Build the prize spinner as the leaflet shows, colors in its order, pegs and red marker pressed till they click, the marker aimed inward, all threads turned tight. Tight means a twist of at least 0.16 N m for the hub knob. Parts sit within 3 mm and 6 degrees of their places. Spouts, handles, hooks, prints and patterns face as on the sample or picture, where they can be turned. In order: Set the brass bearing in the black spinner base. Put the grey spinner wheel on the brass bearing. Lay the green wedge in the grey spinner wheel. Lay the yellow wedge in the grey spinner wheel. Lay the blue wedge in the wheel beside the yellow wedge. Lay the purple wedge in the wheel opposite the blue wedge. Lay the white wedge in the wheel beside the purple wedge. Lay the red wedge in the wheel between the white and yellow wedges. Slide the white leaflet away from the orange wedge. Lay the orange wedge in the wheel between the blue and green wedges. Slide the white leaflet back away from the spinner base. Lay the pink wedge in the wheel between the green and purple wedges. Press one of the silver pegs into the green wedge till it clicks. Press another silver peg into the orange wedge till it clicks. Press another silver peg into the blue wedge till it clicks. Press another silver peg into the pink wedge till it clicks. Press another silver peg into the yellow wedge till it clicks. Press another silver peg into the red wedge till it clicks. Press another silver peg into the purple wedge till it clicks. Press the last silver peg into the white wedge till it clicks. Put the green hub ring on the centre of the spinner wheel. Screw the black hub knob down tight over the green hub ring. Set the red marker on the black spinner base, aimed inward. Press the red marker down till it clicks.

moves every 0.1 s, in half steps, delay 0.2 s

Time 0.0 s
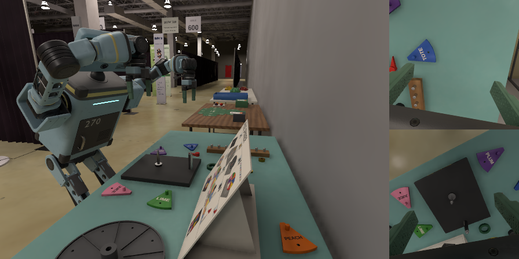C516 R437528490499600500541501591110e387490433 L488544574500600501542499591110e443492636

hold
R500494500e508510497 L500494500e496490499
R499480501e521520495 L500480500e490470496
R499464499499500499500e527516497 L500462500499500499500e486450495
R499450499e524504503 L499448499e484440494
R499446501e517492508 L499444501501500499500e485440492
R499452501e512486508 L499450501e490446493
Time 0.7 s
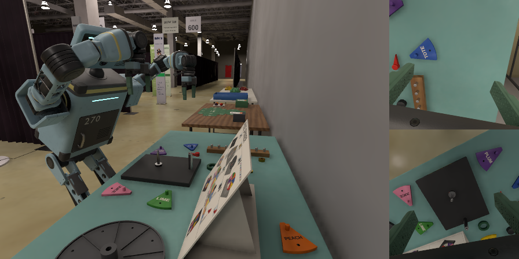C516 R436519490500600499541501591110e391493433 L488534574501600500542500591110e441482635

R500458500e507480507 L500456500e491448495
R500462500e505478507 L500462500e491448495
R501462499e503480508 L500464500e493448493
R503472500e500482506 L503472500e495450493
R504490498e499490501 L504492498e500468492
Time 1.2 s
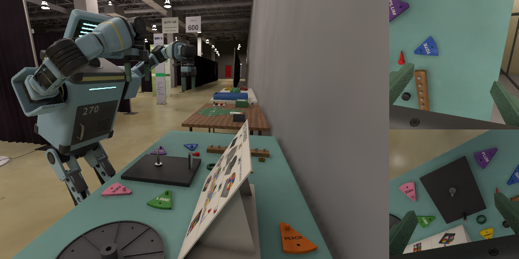C516 R436508491500600499541501591110e393487435 L488523574501600501542499591110e438467633

R504504498501500501500 L503506500500500503500
hold
hold
hold
hold
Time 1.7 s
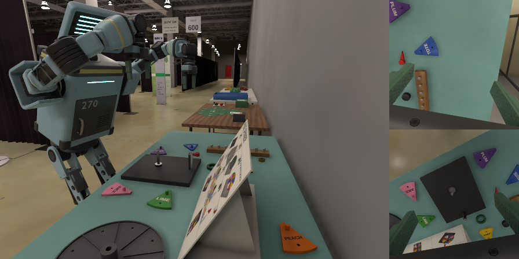C516 R437508490499600500541500591110e393487435 L489523574499600501542500591110e438464632

hold
L500498508501498499500
L501498523501496499500
L502498537501492499500
L503500551501488499500
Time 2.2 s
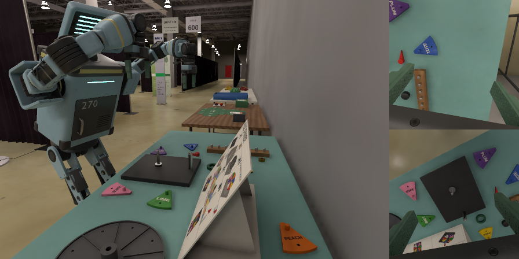C516 R437507490499600500541500591110e393487436 L489523577500600501540499592110e438464633

L500502562503486497500e478506539
L499504572503486497500e473510545
L496508580503484500500e471518550
L490518585501482501500e470526554
L486524587501480501500
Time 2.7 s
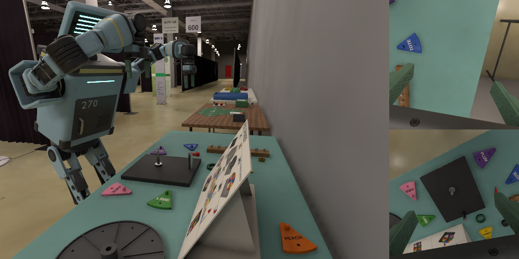C516 R437507490499600500541500591110e393487435 L488524594501600503529497596110e431467644

L479532583501480501500
L474542576502482504500
L472550567499484507500
L470560554498488509500e476566548
L469566537496490507500e479570541
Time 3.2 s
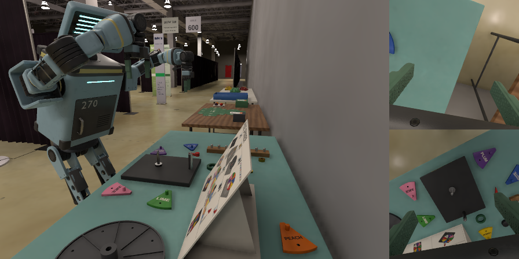C516 R437507490499600500541500591110e393486436 L482534615498600503512498599110e423481661

L470568519496494507500e489578533
L470570500496498507500e497584524
L472570483496502507500e504582514
L473568467496506507500e512586505
L476558454496510504500e522582493
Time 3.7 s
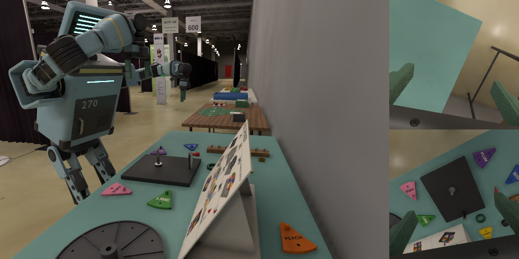C516 R437507490499600500541500591110e393487436 L475553618491600498508502600110e421503669

Re500500500 L480552442497512503500e526582486
L481546434499514501500e533576476
L489526428498516496500e535556470
L485534427499518499500e539554465
L488518430500518494500e536542466
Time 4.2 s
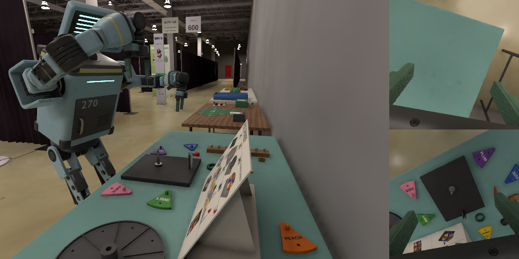C516 R437508490499600500541500591110e393486436 L469567600490599497522505597110e428523664

L490510434501518493500e535536464
L490506440501516493500e535528461
L493504445500514494500e531522463
L495500452500514494500e527514467
L494500462501512493500e521510473
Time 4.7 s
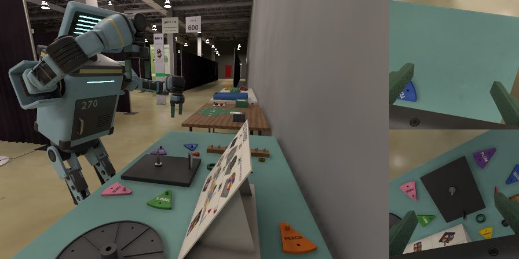C516 R437507490499600500541500591110e393487436 L467569585495600499535502593110e438532654

L494500471500508494500e516508479
L496498480500506497500e512504487
L497498489
hold
hold
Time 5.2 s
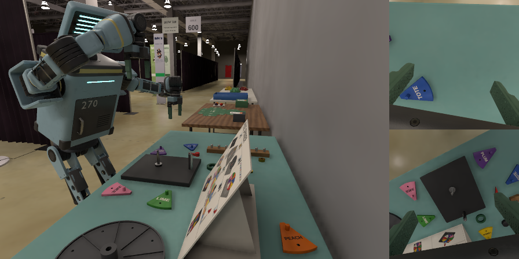C516 R437507490499600500541500591110e393487436 L466569578499600500543500591110e442534648

hold
hold
B503500499
B512502495
B525503490
L507502498500500500500 B537505485
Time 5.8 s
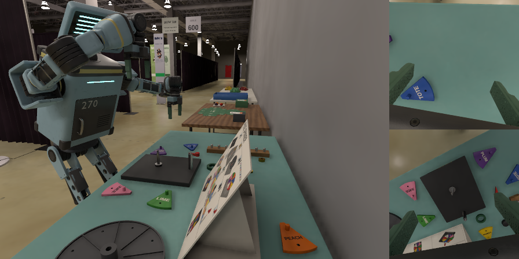C516 R437507490500600500542500591110e395487435 L467568577500600500543500590110e445534647

B547506480
L506502497 B554507477
B560507475
B564507474
B565507473
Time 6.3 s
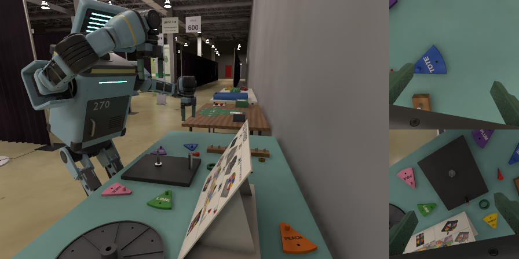C516 R458507474500600500548500588110e411487423 L495568559500600500550500587110e477534631

B562507474
B558507475
B551506478
B544505482
B534504486
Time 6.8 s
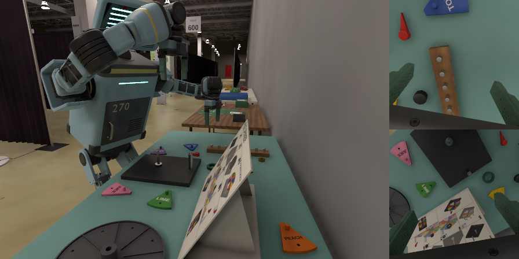C516 R483507452499600500557500582110e430487406 L527568533500600500558500582110e516534607

B522503491
B509502496
hold
hold
hold
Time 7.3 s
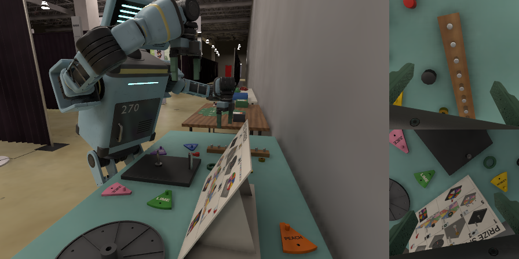C516 R490507445499600500559500581110e436487400 L537568524500600500560500580110e528534598

hold
hold
hold
hold
L514508491500500500460
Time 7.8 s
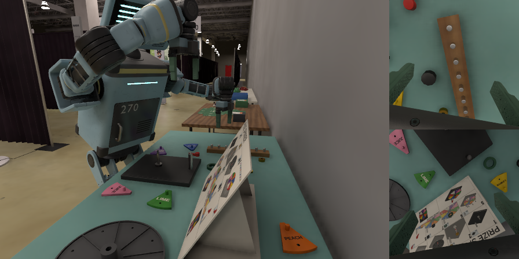C516 R489507445499600500559500581110e436487400 L536568524500600500560500580110e528534599

L532518480500500500460
L555530463500500500460
L574540451500500500468
L583546443
L589548440500502497500
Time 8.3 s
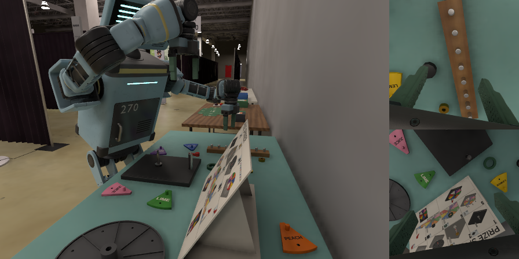C516 R489507445499600500559500581110e436487400 L547574517499600500560501580059e530539590

L589548440
L590548442498502496500
L589548443
L581544446
L563534457
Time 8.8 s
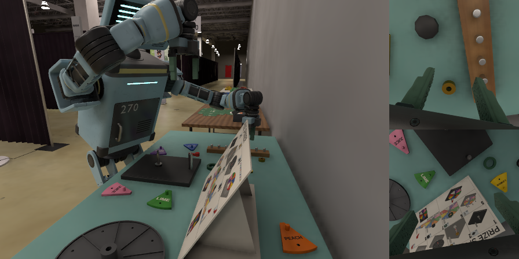C516 R490507445499600500559500581110e436487400 L571587501500600500561501579056e534544569

L541522472
L521510489
hold
hold
L501500499
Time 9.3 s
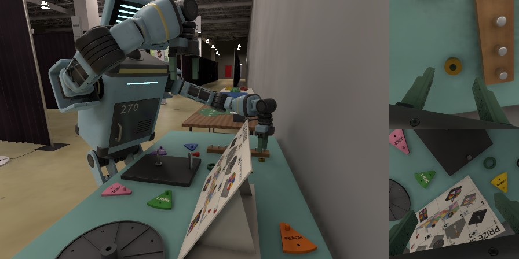C516 R489507445500600500559500581110e436487400 L581592495500600499561500579056e535543557

hold
hold
L500522497500502500500
L498544496
L498560496e494514492
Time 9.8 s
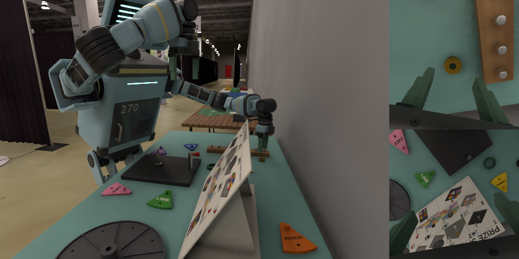C516 R489507445500600500559500581110e436487400 L581593494501600499561500579056e534544557

L501558496500502500500
L501542499
L500520500
L500506500
hold
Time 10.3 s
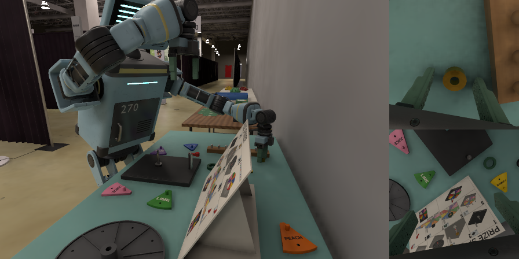C516 R490507445499600500559500581110e436487400 L581606493500600499562501578056e533547555

hold
L500498500500500500460
L500500500500500500460
L500500500500500500460
L500500500500500500461
hold
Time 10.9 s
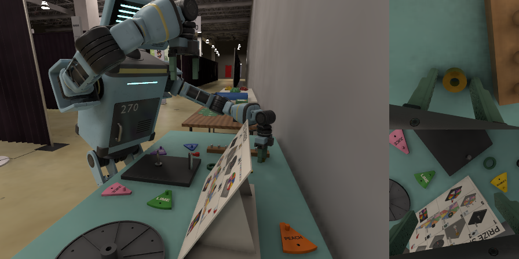C516 R489507445499600500559500581110e436487400 L581606494500600499562501578032e533547555

hold
L500494500
L500484500
L500472500
L500460500
L501462499
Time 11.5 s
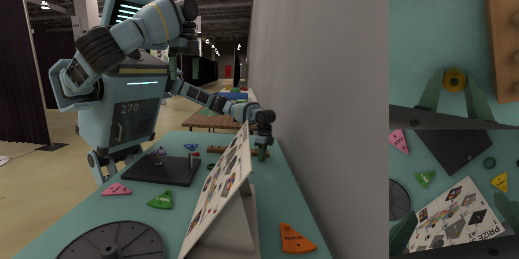C516 R490507445499600500559500581110e436487400 L581604494500600499562500578031e533547555

L500480500
hold
hold
hold
L481498497
L457494491
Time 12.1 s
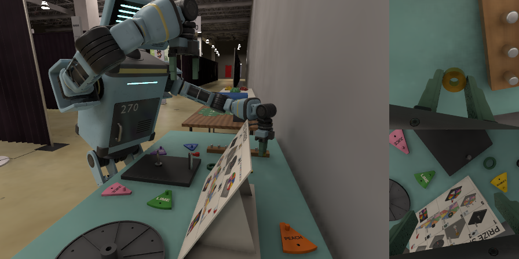C516 R490507445499600500559500581110e436487400 L581598494500600499563500578031e534545556

L424490485
L400486482
L386484480
L383482478
L380484478e493516505
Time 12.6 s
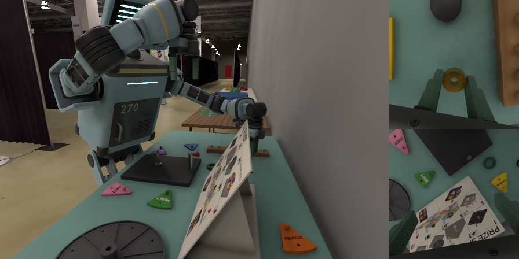C516 R490507445499600500559500581110e436487400 L563595490501600499562500578031e532549562

L380484478
L380482478e498504487
L380482478e507486480
L378482476e511476470
L381484479e511476458
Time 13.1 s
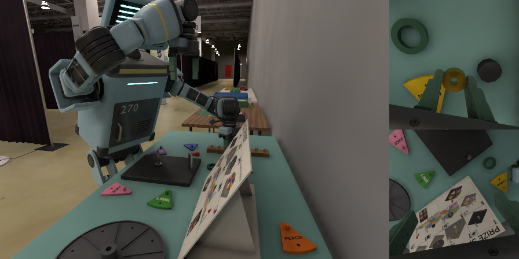C516 R489507445500600500559500581110e436487400 L528590484502600499562499578031e531551560

L381482479499502501500e509474449
L380484478e505476435
L381482476e500472422
L380482478501500501500e493472413
L381482479e485468403
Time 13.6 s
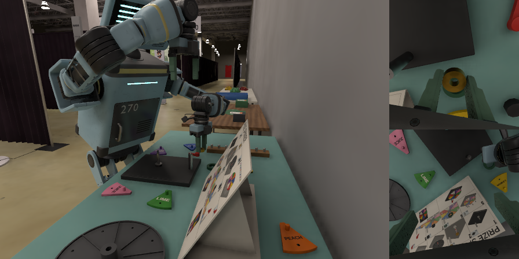C516 R490507445499600500559500581110e436487400 L499587479502600499563500578031e533544545

L379482479e474476398
L384482479e465472398
L389484480e457472402
L416488486
L446492491
